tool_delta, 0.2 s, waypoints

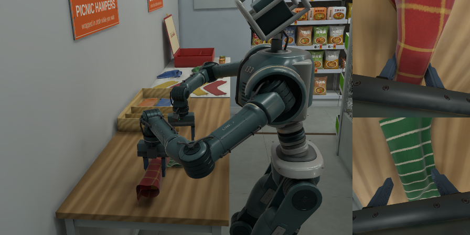R -1 634 1479, 1 100 -1, -100 1 1, 80. L -101 635 1197, 0 100 0, 99 0 -14, 49. Base. Camera 706, -1 34 94, 100 4 0

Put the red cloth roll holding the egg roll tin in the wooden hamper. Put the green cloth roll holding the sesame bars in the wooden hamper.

R499499518499500501500 L500500499500499500498 B500500500
